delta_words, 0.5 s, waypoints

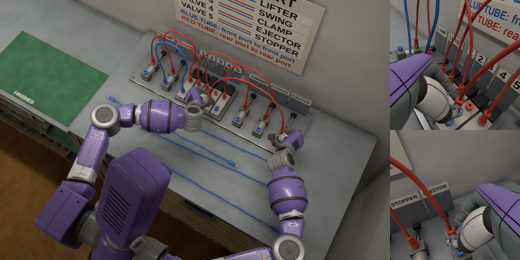R 280 1353 644, -27 73 63, 93 2 37, 1, tips 13 36 124, 16 59 126, 7 45 63, -10 43 56. L 12 1354 805, 56 72 40, 60 -2 -80, 1, tips 12 -36 124, 16 -59 126, 6 -45 63, -10 -43 56. Base. Camera 1482, -3 90 44, 100 3 0

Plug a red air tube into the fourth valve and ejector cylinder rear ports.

R right 26 down 13 away 35 tipnear 1 cw 8 close 1t503513496i502487496r500500500 L right 20 down 12 away 38 ccw 19 tipleft 1 close 1t505478492i504522491m500500500r500500500 B500500500
